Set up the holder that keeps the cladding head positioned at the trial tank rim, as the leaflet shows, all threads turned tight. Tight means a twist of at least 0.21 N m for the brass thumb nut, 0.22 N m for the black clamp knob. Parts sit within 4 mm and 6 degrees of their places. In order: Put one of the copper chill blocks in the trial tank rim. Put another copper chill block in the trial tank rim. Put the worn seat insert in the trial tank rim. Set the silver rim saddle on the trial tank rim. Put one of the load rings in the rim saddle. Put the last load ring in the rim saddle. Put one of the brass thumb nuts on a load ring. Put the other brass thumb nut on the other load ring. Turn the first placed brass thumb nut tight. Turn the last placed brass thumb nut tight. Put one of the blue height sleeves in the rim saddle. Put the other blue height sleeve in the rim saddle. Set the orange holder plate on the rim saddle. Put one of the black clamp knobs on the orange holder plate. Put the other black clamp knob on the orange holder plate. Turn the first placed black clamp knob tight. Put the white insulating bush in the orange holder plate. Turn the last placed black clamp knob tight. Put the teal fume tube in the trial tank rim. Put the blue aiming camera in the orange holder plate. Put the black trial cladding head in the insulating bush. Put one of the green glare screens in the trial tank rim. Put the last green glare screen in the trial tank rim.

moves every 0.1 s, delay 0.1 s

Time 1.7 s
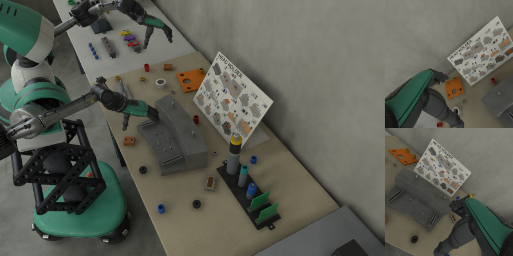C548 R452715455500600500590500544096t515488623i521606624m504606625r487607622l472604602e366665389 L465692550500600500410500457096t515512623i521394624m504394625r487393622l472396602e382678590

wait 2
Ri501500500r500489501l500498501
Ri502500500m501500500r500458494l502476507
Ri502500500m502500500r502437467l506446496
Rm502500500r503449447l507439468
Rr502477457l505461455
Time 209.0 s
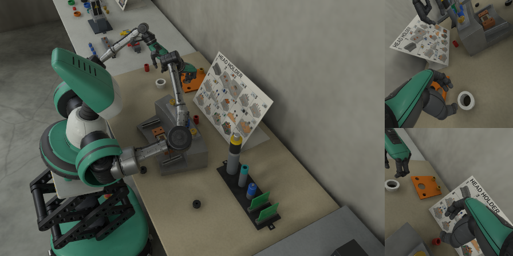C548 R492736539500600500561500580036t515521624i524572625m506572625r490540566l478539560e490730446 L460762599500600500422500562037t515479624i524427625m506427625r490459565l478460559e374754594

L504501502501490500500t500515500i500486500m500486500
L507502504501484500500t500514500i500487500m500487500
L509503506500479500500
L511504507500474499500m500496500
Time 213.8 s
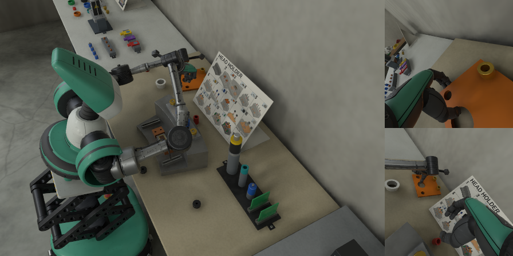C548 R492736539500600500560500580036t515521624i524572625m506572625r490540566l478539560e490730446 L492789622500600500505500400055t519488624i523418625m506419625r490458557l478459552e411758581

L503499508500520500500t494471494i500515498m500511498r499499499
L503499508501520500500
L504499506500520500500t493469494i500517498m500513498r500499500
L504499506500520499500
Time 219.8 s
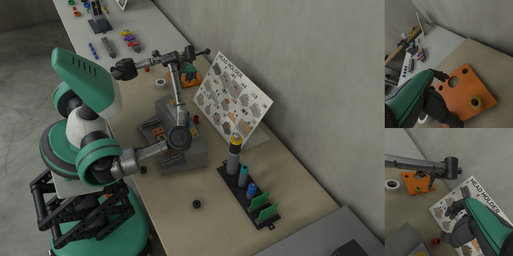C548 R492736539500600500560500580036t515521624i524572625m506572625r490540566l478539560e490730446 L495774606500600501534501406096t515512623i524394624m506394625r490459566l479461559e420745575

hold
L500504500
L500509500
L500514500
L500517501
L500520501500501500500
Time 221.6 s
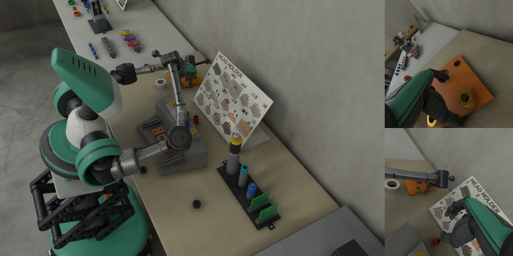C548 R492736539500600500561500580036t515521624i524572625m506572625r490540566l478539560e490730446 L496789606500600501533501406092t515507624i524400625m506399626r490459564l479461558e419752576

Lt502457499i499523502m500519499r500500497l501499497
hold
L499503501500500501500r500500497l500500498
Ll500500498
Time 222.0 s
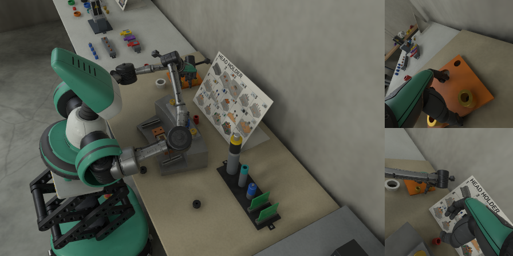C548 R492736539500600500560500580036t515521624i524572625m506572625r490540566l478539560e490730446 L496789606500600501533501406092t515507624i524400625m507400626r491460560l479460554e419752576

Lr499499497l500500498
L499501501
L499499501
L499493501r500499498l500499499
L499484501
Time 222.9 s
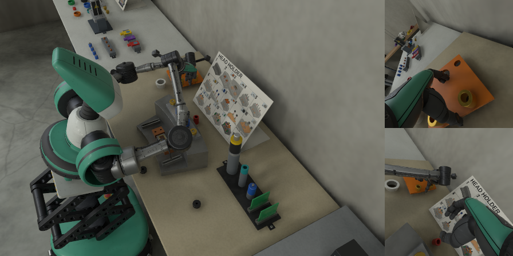C548 R492736539500600500560500580036t515521624i524572625m506572625r490540566l478539560e490730446 L495784606500600500533500406091t515507624i524400625m507400626r490458556l478459551e419750576

hold
hold
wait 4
R504499497 L499494498
R510499494 L499491499
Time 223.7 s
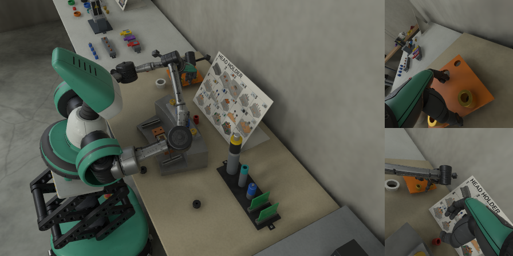C548 R493736539500600500560500580036t515521624i524572625m506572625r490540566l478539560e490730446 L495783606500600500533500406091t515507624i524400625m507400626r490457556l478458551e419750576

R518499490 L497486500
R523500488 L494482502
R530499486 L486477504e489489511
R535499484 L478474508e479482517
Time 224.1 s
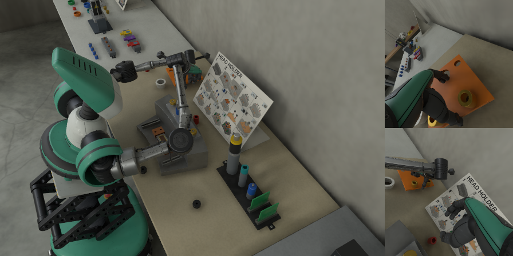C548 R500736536500600500560500580036t515521624i524572625m506572625r490540566l478539560e491731442 L494779607500600500533501406091t515507624i524400625m507400626r490457556l478458551e418748578

R536499483 L468473513e468475523
R534499483 L461473516e462473524
R529500485 L458475516e458477522
R524499488 L460478515e462481517
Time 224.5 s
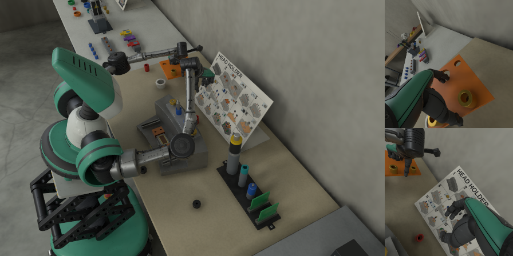C548 R515736529500600500560501580036t515521624i524572625m506572625r490540566l478539560e492732437 L481770612500600501533501406091t515507624i524400625m507400626r490457556l478458551e404738587

R517499492 L466480513e468485512
R512499494 L472482511e474488508
R506500496 L480486507e482493505
L486489504e488496503
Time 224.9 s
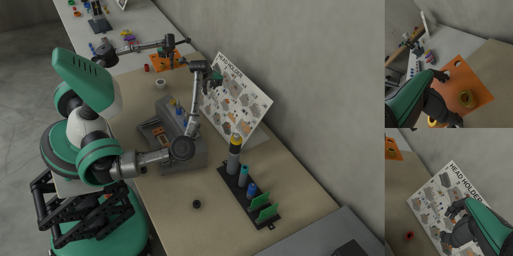C548 R521736526500600500560501580036t515521624i524572625m506572625r490540566l478539560e492732435 L469764618500600501533501406091t515507624i524400625m507400626r490457556l478458551e392734591

L493493501e494497501
Le498498500
L499496499
hold
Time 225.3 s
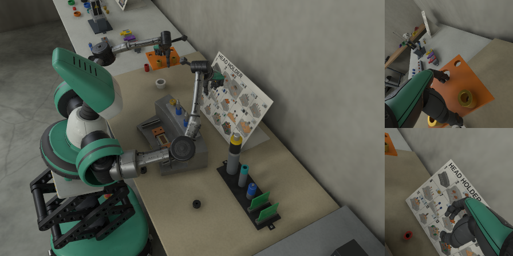C548 R522736526500600500560500580036t515521624i524572625m506572625r490540566l478539560e493732435 L466762619500600501533501406091t515507624i524400625m507400626r490457556l478458551e391734592

hold
hold
hold
R498498498
R498498498
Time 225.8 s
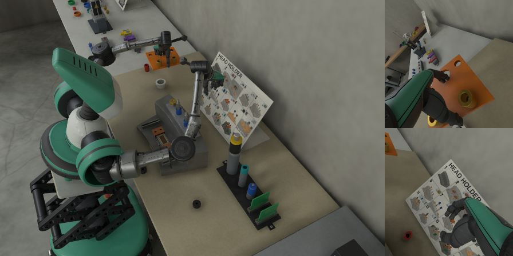C548 R522736526500600500560500580036t515521624i524572625m506572625r490540566l478539560e493732435 L466762619500600501533501406091t515507624i524400625m507400626r490457556l478458551e391734592

hold
hold
R499498499 L499495499
R498493498e498498501 L499490499e500493498
R497485498501500499500e495494504 L499482499e499487496
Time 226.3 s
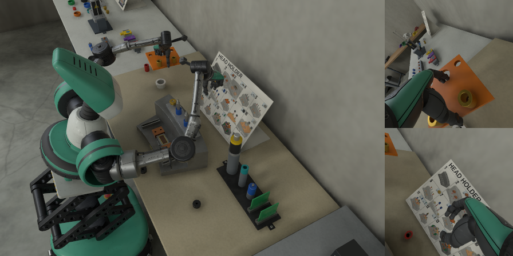C548 R521735526500600499560501580036t515521624i524572625m506572625r490540566l478539560e492732436 L466762619499600500533501406091t515507624i524400625m507400626r490457556l478458551e391733592

R497477498e492487505 L498474498501500499500e499480494
R496473498e490482506 L497469498e500479493
R497470498e489479508 L498466498e502480492
R499473499e489479507 L499470499501500500500e503481492
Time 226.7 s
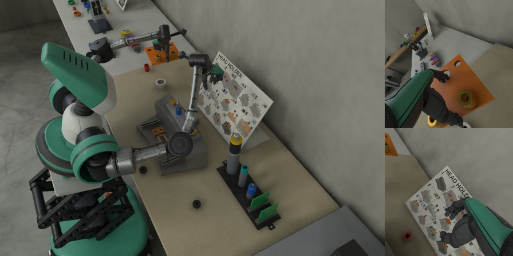C548 R520724525501600501560499580036t515521624i524572625m506572625r490540566l478539560e489725438 L466751619501600501533500406091t515507624i524400625m507400626r490457556l478458551e391725589

R500477499e489479504 L499474499e502482492
R500479499e490478502 L499477499e502483492
R499477498500500499500e490478502 L499474499e503482492
R499478498e490479503 L499475499t503458500i498523502e504482491
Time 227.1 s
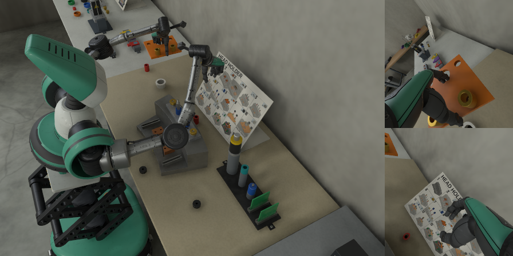C548 R520715525501600500560499580036t515521624i524572625m506572625r490540566l478539560e484716440 L466742619501600501533500406091t515507624i524400625m507400626r490457556l478458551e392718586

R500479499e490478503 L500475499e503481491
R500479499e490477503 L500477499e503482491
R500479499e490478503 L500476499e504482491
R499479500500500500500e490478504 L500476499e504482490
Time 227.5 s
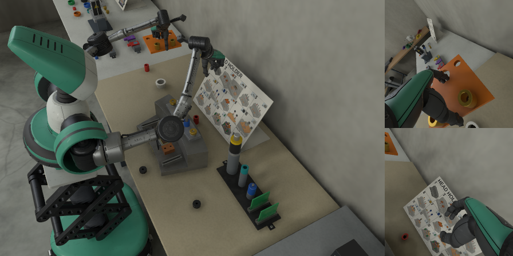C548 R521706525501600500560499580036t515521624i524572625m506572625r490540566l478539560e480707441 L466733619501600500533500406092t516507624i524400625m507400626r490457556l478458551e393711582

R500479499e490478505 L500476499e505482490
R500480499e490479505 L500478499501500501500e505484490
R501484499500500500500e491482504 L500480499e506486489
R500490500e491487504 L500486499e505491490
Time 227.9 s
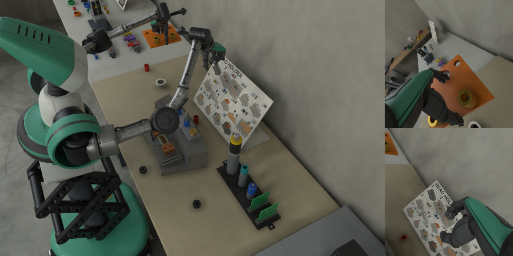C548 R521699526500600500560500580036t515521624i524572625m506572625r490540566l478539560e476699443 L466726619500600500533500406092t516507624i524400625m507400626r490457556l478458551e395705578

R500496500e494495504 L500493499t501458500e504499493
R500500499e497501503 L500498499501500501500e503504496
hold
R500497499500500500500
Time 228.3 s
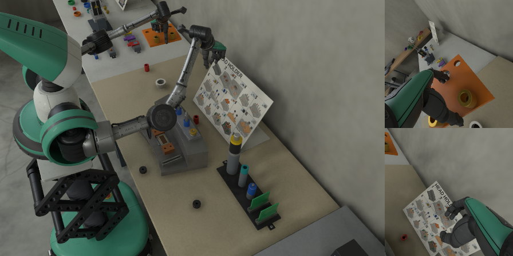C548 R521699526500600500560500580036t515521624i524572625m506572625r490540566l478539560e475698444 L466726619499600500533501406092t516507624i524400625m507400626r490457556l478458551e396705576

hold
R498497498
B500498496
B499491483
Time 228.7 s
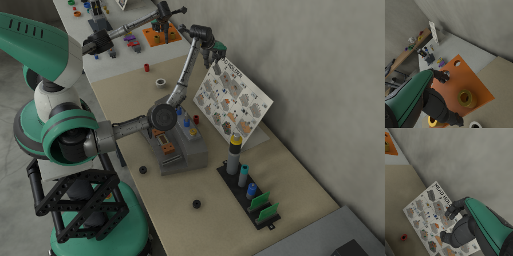C548 R521698525500600500561500580036t515521624i524572625m506572625r490540566l478539560e475698444 L467725619499600501533501406092t516507624i524400625m507400626r490457556l478458551e396705576

L500495498 B497481464
B495473449
B494469442
B495471446
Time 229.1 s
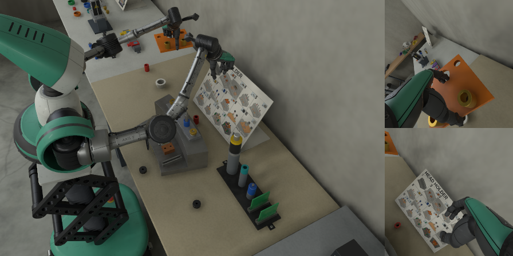C548 R532699497500600500570500571036t515521624i524572625m506572625r490540566l478539560e475698422 L489725597499600501521501402092t516507624i524400625m507400626r490457556l478458551e413705563

Lt500458500 B496478459
B498489479
hold
hold
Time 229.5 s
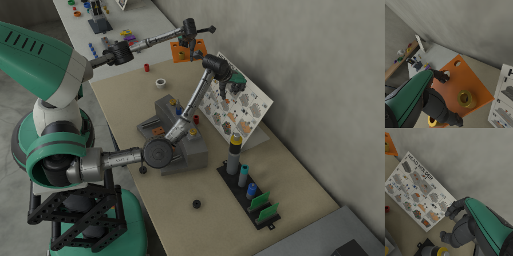C548 R535698478500600500575500566036t515521624i524572625m506572625r490540566l478539560e473698409 L500725581499600501514501401092t514507624i524401625m507400626r490457556l478458551e422705554

hold
hold
hold
hold
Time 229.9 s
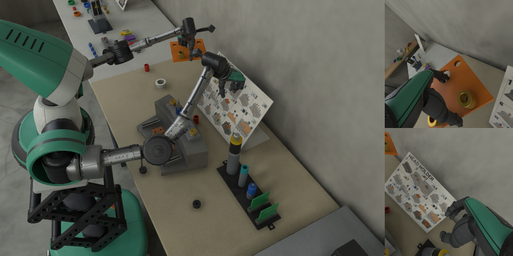C548 R536698479500600500575500566036t515521624i524572625m506572625r490540566l478539560e473698409 L500725581499600501514501401092t514507624i524401625m507400626r490457556l478458551e422705554

Lt503458500
hold
hold
hold
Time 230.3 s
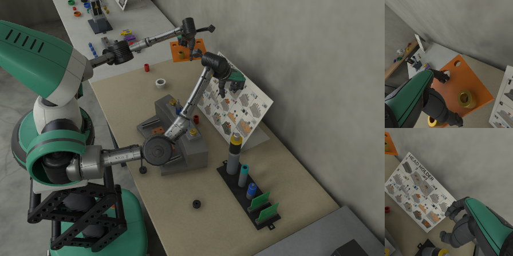C548 R535698480500600500575500566036t515521624i524572625m506572625r490540566l478539560e473698409 L500725582499600501514501401092t515507624i524401625m507400626r490457556l478458551e422705554

R497504493500497500500t500495500i500506500m500506500 L499491496501502500500
R495510489500493500500t500492500i500508500m500508500 L498488495501505500500e496495504
R492518483500488500500 L498486493501509500500e491496507
R490522478501484500500 L497488490501514500500e488499510
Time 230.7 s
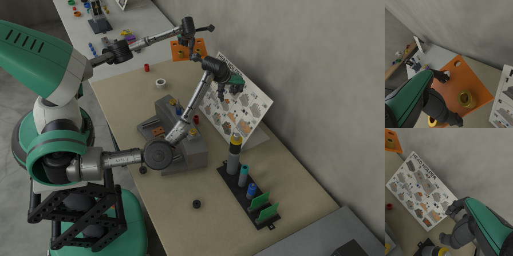C548 R534702476500600500569500572049t515515624i524579625m506579625r490540566l478539560e474702405 L500723581500600501507501400092t515507624i524401625m507400626r490457556l478458551e421704555

R488529471501480500500 L497491486500520500500e485504512
R486534466501476500500 L496492484500524500500e481506514
R483541461500471501500 L496493482500526500500e479506514
R481546457500468501500 L496495481501526500500e479505513
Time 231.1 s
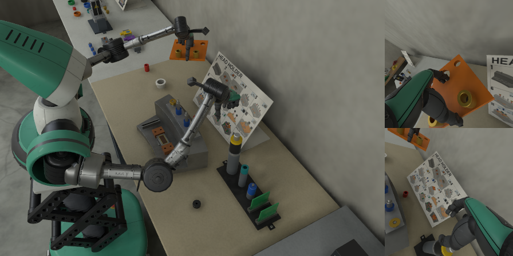C548 R528716464501600500542500591051t515513624i524580625m506580625r490540566l478539560e472716391 L499721575500600501476501403092t515507624i524401625m507400626r490457556l478458551e414706561

R481549455500467501500 L496496481501526500500
R480549454500467501500 L496497481500527500500
R480549455500466501500 L496496481500527500500
R480549455501466501500 L495497481500527500500
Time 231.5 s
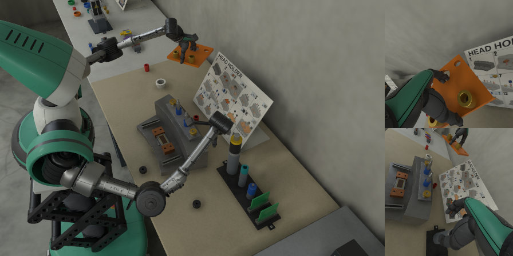C548 R521736446501600500498500600051t515513624i524580625m506580625r490540566l478539560e466728378 L497721567500600501442501418092t515507624i524401625m507400626r490457556l478458551e407709565

R481550455501466501500 L495497481500527500500
R481549454500467501500 L496497481500527500500
R481548455500467501500e488504477 L496497481500526499500
R481547457500468501500e490499477 L496497481500526499500
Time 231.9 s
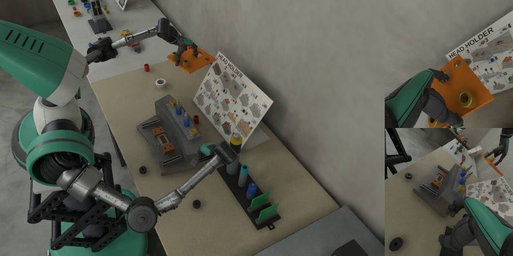C548 R513756429501600500453500588051t515513624i524580625m506580625r490540566l478539560e460733368 L496721560500600501416501445092t515507624i524401625m507400626r490457556l478458551e400710568

R483543460500471501500e493494478 L496498482500527500500
R485537465500475500500e494496484 L496497482500527500500
R489529472500480500500e497494487 L496497481500527499500
R490523478500484500500e498495491 L496497481499527499500
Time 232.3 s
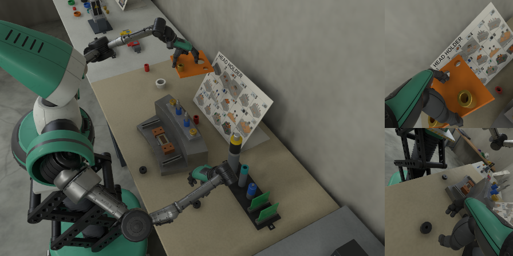C548 R507772415500600501425500566051t515513624i524580625m506580625r490540566l478539560e457731361 L494722553500600501402500480092t515507624i524401625m507400626r490457556l478458551e396711569

R493517483499488500500e499497494 L496498482499527500500
R495511488499491500500 L497497482500526500500
R497506493 L497498481500526499500
L497498481499527499500
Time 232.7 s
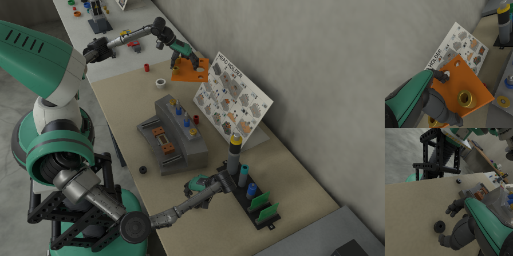C548 R505777410500600500417500556051t515513624i524580625m506580625r490540566l478539560e456730359 L493722545500600501401500517092t515507624i524401625m507400626r490457556l478458551e396712569

L496498481499527499500
L495498481500527500500
L496497481500527500500e509501496
L496497481499527500500e510500496
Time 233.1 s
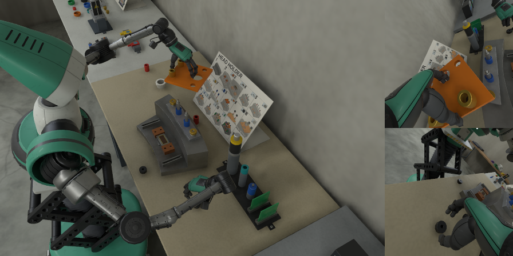C548 R505777410500600500417500556051t515513624i524580625m506580625r490540566l478539560e456730359 L491723538500600501415500553092t515507624i524401625m507400626r490457556l478458551e399713568

L496498481499526500500t503458500i498523502
L496498481499526499500
L497498481499527499500
R499499500 L496497481500527500500
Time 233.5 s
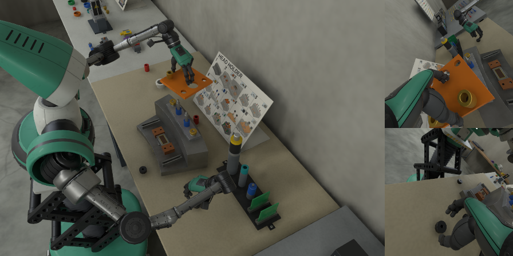C548 R505777410500600500417500556051t515513624i524580625m506580625r490540566l478539560e456731359 L490723531501600500440501580092t516507624i524401625m507400626r490457556l478458551e405714565

L496498481500527500500
L496497481499527500500
L496498481499526500500
L496498481500526500500
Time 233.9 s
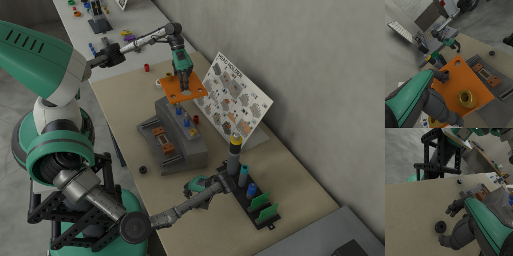C548 R505777410500600500417500556051t515513624i524580625m506580625r490540566l478539560e456731359 L489724523500600500474500597092t516507624i524401625m507400626r490457556l478458551e413714560

L496498481500527500500
L497498481499527500500e518492487
L497497481499527500500e515485490
L496498482499526500500e513481492
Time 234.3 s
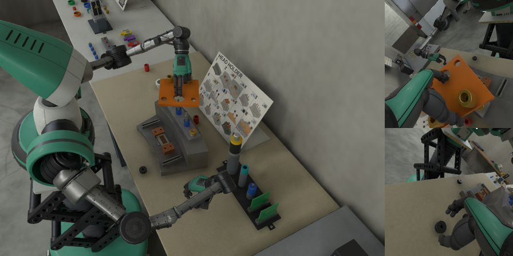C548 R505777410500600500417500556051t515513624i524580625m506580625r490540566l478539560e456730359 L487724516500600500511500599092t516507624i524401625m507401626r490457556l478458551e420711555

L496498481499527500500e514481490
L496498482500527501500e514481488
L496498481500527501500t501459500e514480487
L496498481499526500500e514480487
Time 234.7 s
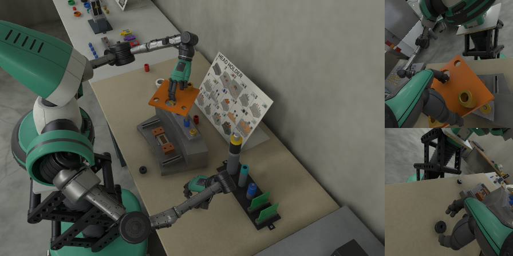C548 R505777410500600500417500556051t515513624i524580625m506580625r490540566l478539560e456730359 L486725508499600500548500588092t516507624i524401625m507400626r490457556l478458551e426703550

L496499481499526500500e513481486
L496500482499526500500e514483484
L497501483500525501500e512481483
L497502485500523501500e510479484
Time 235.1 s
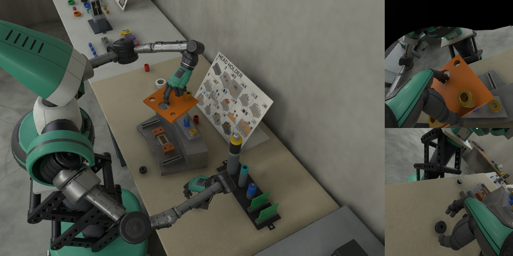C548 R505777410500600500417500556051t515513624i524580625m506580625r490540566l478539560e456731359 L484726501499600500576500565092t516507624i524401625m507400626r490457556l478458551e431696544

L497503488500520500500e506480488
L497503491499516500500e505485490
L498505494499510500500e504491493
L499505496500505501500t500459500e502495495
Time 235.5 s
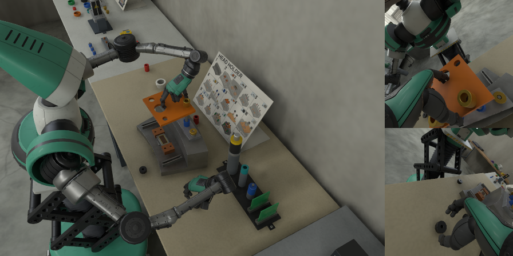C548 R505777410500600500417500556051t515513624i524580625m506580625r490540566l478539560e456730359 L484729497499600500589500546092t516507624i524401625m507400626r490457556l478458551e434690540

L499503498500502501500e500498498
Le500499499
hold
hold
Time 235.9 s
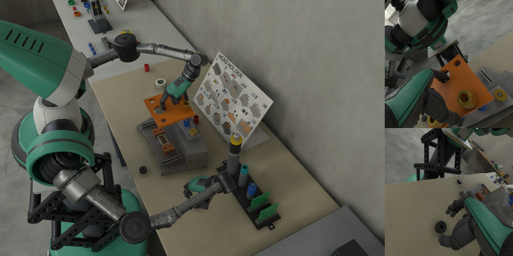C548 R505777410500600500417500556051t515513624i524580625m506580625r490540566l478539560e456730359 L484731497499600500590501544092t514507624i524401625m507400626r490457556l478458551e434690539

L499499501497500500500
L499501501496501500500
L499502502495501500500
L499501501496501500500
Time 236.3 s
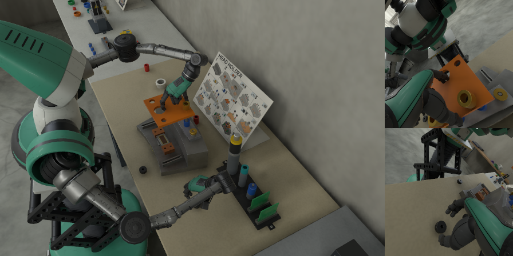C548 R505777410500600500417500556051t515513624i524580625m506580625r490540566l478539560e456730359 L484732497499600496590502544092t514507624i524401625m507400626r490457556l478458551e433691540

L499501501497500500500
L499502500
L499502500
L499502500
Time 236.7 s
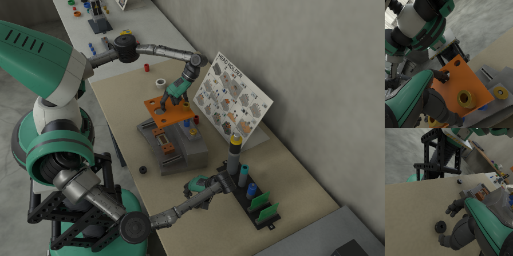C548 R505777410500600500417500556051t515513624i524580625m506580625r490540566l478539560e456730359 L484734497500600494590503543092t514507624i524401625m507400626r490457556l478458551e433692541

L499504500
L499506500
L499505500
L499502500
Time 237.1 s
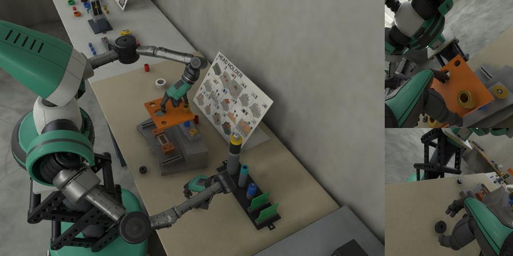C548 R505777410500600500417500556051t515513624i524580625m506580625r490540566l478539560e456730359 L484737498500600494590503543092t514507624i524401625m507400626r490457556l478458551e433694541

L499501499t503459500m499518500
L499502499e500499500
L499502499e500499500
L499502500e500500500
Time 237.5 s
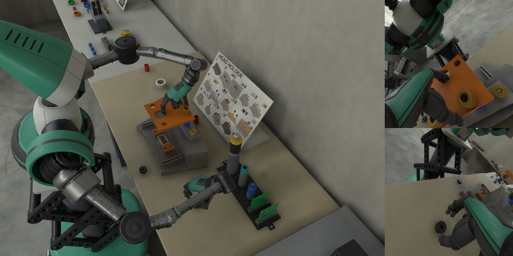C548 R505777410500600500417500556051t515513624i524580625m506580625r490540566l478539560e456731359 L484739497500600494590503543092t515507624i523401625m506400626r490457556l478458551e433694541

hold
hold
hold
hold
L499501500
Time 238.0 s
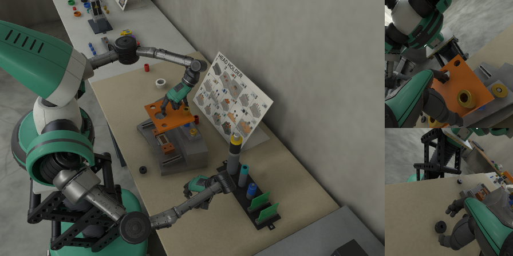C548 R505777410500600500417500556051t515513624i524580625m506580625r490540566l478539560e456730359 L484740497500600494590503543092t515507624i523401625m506400626r490457556l478458551e433694542

L499505500
L499510500
L499513500
L499513500
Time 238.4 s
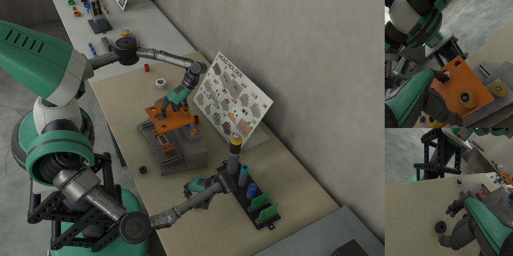C548 R505777410500600500417500556051t515513624i524580625m506580625r490540566l478539560e456730359 L483744497500600494590503543092t515507624i523401625m506400626r490457556l478458551e433697542

L499509500
L499503500
hold
hold
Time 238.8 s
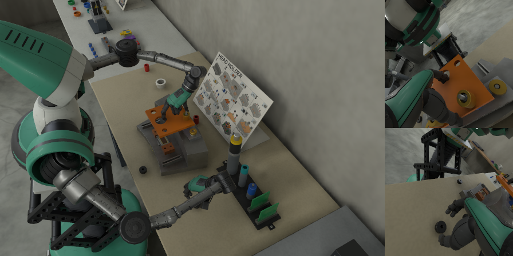C548 R505777410500600500417500556051t515513624i524580625m506580625r490540566l478539560e456730359 L483747497500600494590502543092t515507624i523401625m506400626r490457556l478458551e433698542

hold
L500500500500500500500t501479502i500512502m500509500
L500499500t500501500i500501500m500501500
Li500499500m500499500
Lt500501500i500498500m500498500
Lt500501500m500498500
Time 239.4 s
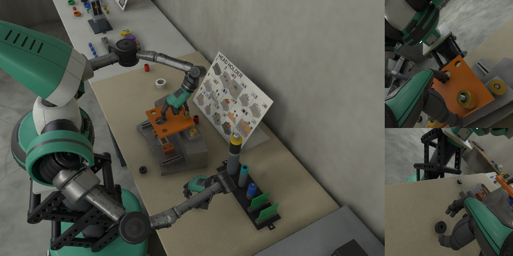C548 R505777410500600500417500556051t515513624i524580625m506580625r490540566l478539560e456730359 L483747497501600494590502543096t514510624i524399625m506399626r490457556l478458551e433698542

Lt500502500i500498500m500497500
Lt500503499i500497499
Li500497499m500498500r500501502l500501502
Lt501501500m500498500r500501503l500501503
